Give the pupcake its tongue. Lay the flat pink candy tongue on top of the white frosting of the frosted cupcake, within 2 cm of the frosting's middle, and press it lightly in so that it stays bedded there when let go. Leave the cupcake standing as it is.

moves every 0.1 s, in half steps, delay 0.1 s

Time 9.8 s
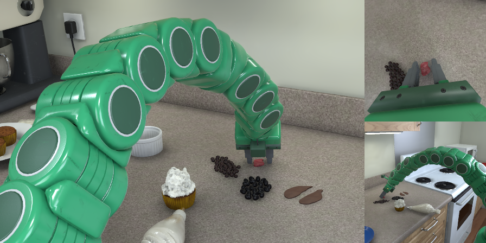C521 R533646566508580560599500486033e495557477

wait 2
R500500500500500500497
R499500498500500500496
hold
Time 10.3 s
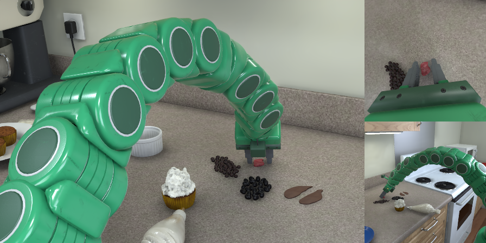C521 R533646566508580560599500486029e495557477

R500500500498500501497
hold
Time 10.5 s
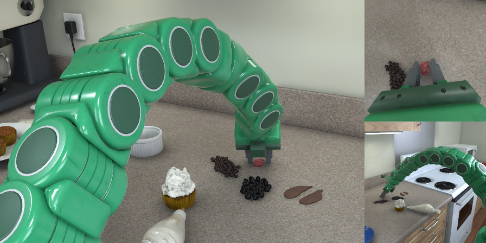C521 R533646566508580560599500486027e495557477

R500500500500500500497
hold
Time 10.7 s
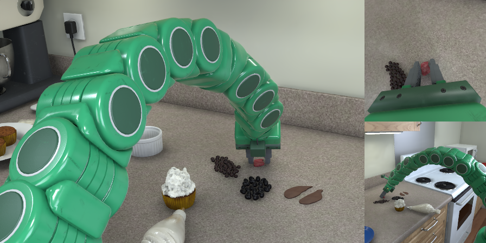C521 R533646566508580559599501486024e495557478

R500500500500500500497
hold
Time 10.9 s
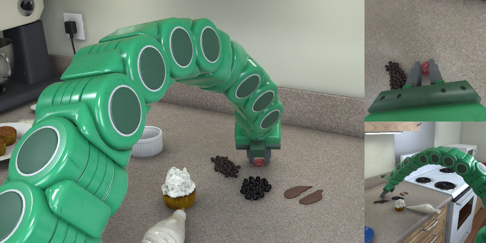C521 R533646566508580560599500486021e495557477

hold
hold
R500496500
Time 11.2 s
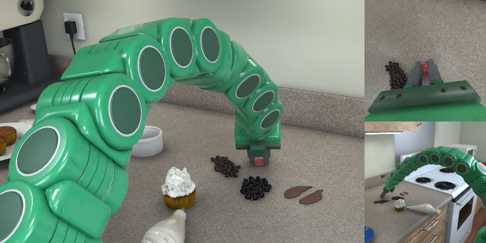C521 R533646566508580560599500486021e495557477

R500492500
R500482500
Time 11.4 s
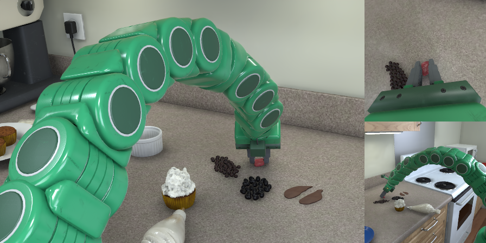C521 R533645566508580560599500486021e495557477

R499472498
R496462495
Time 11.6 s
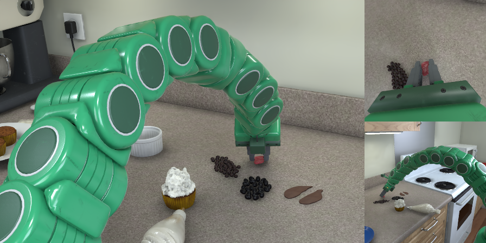C521 R533643566508580560599500486021e495556477

R495456494
R492464494
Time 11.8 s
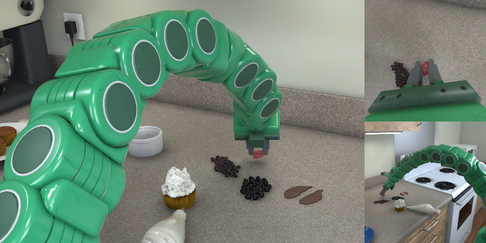C521 R532639565508580560599500486021e494553476

R492476494
R493488495
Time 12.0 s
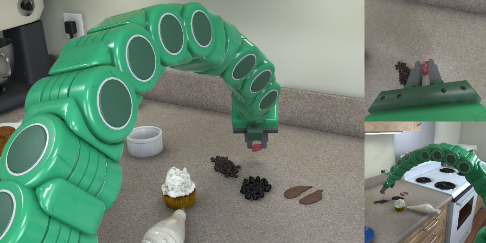C521 R531634564508580560599500486021e492549474

hold
hold
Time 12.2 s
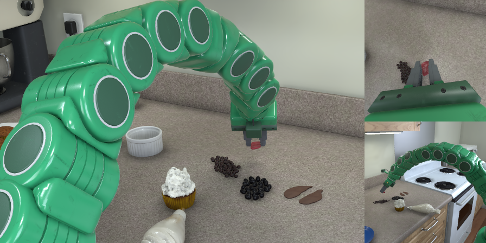C521 R531634564508580560599500486021e492549474

R489490491
R476476478
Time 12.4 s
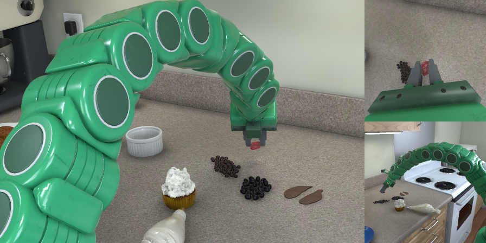C521 R530634564508580560599500486021e492549474

R460462466
R444452456497500500500
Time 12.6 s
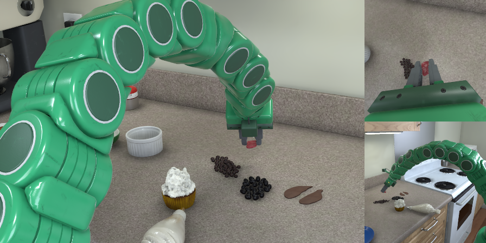C521 R527631561508580560599501486021e489546472

R431452443
R427454439497500500500
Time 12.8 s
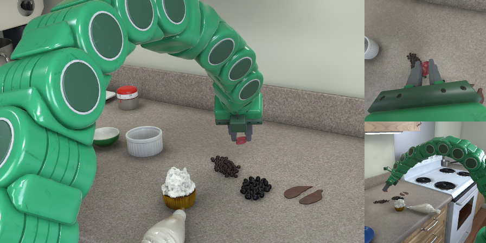C521 R520626555508580559599500486021e483540469

R423460434
R422464433497500500500
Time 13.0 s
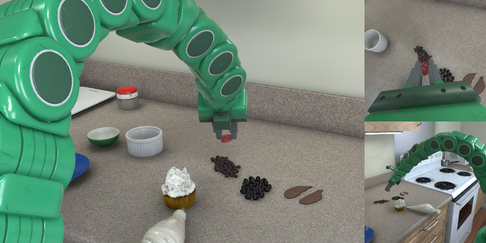C521 R512621548508580559599500486021e476533463

R417476431496500501500
R417486431496500501500
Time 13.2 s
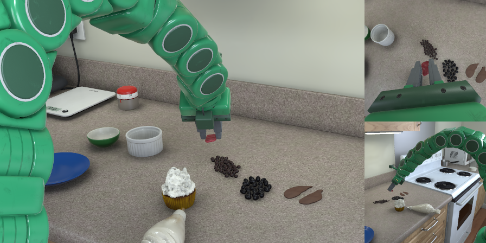C521 R503618541508581559599500486021e468527457

R428500440496500501500
R439512447
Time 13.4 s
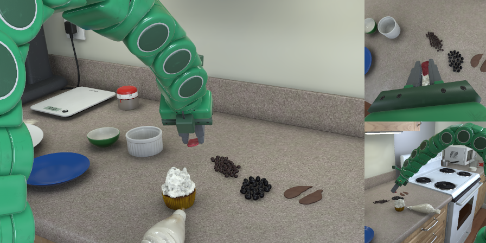C521 R494617533508581558599500486021e461523451

R455526460497500500500
R469532473496500501500
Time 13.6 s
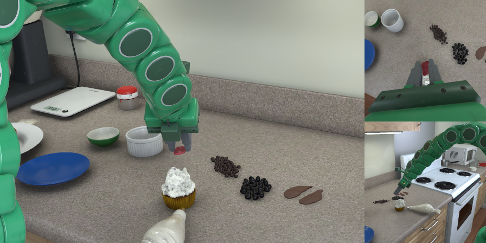C521 R488619528508582557599500486021e457521446

R484528487
R492524494497500500500
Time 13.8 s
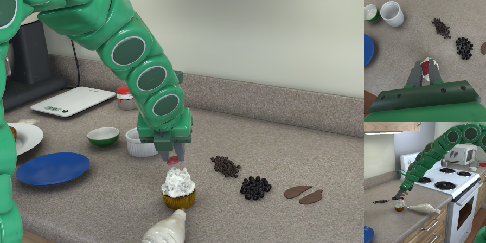C521 R486623526508582556599501486021e456521445

R496514495
R499506498
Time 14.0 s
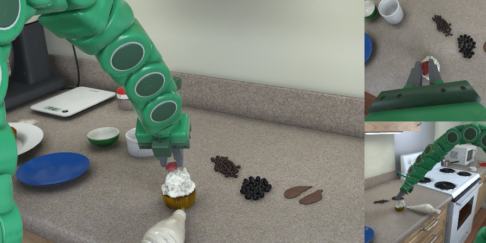C521 R485625525508583556599500486021e456522445

hold
hold
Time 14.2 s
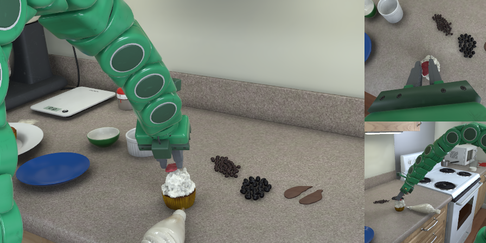C521 R485626525508583556599500486021e456523446

hold
R500500497500500500509
hold
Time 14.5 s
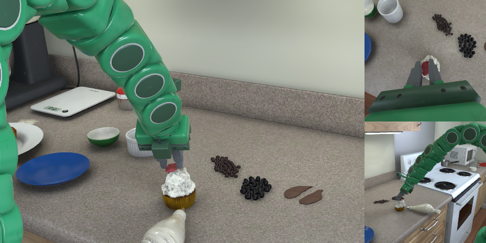C521 R485626525508583556599500486021e456523446

R500500500
hold
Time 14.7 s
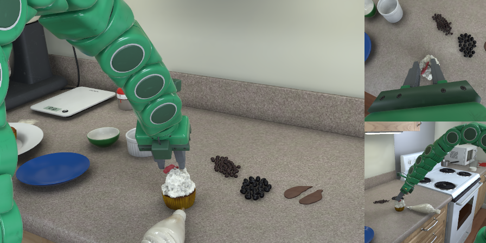C521 R485626525508583556599500486030e456523446

R500496500
R500488500
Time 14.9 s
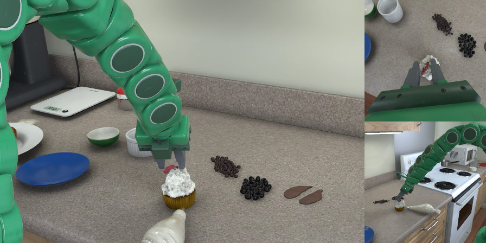C521 R485625525508583556599500486030e456523446

R500484500493500501500
R502482499481500503500
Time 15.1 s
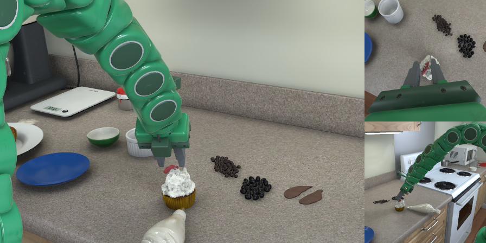C521 R485624525508584554599500486030e453522447

R503488497471500503470
R502496499470500505500
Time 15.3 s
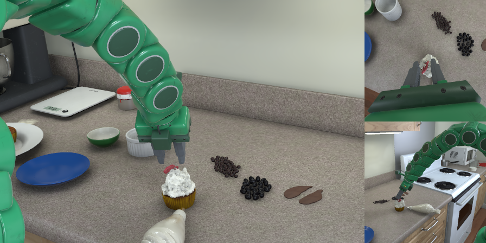C521 R485622525507588548599500486030e450522449

R499502496470500505500
R499502496470498505500
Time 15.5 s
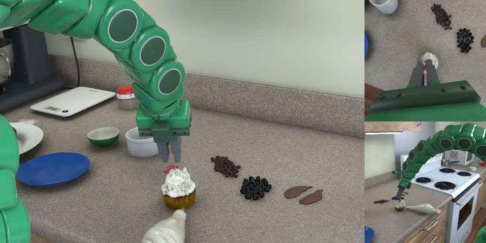C521 R485622525506593537599500486006e444524454

R500502497468498506500
R502506496468500506500
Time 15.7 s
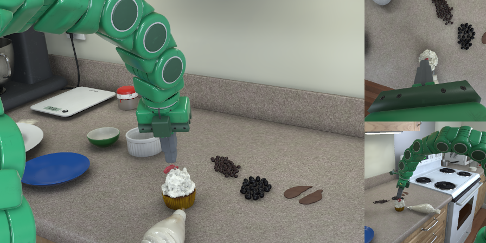C521 R485623524504597526599499486000e443527459

R500506497468500506500
R500502497471500506500
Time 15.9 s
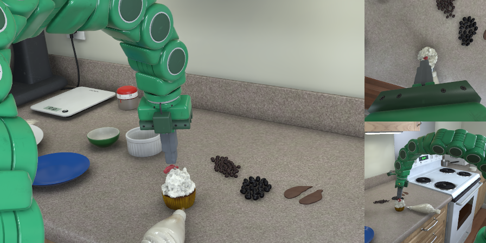C521 R485624523502599510599499486000e446531466

R500500497478500505500
R502502499
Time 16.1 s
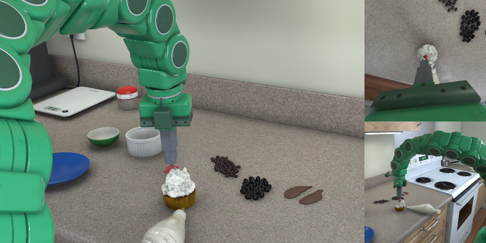C521 R485624523501600503599499486000e448532467

R502500499497500503500
hold
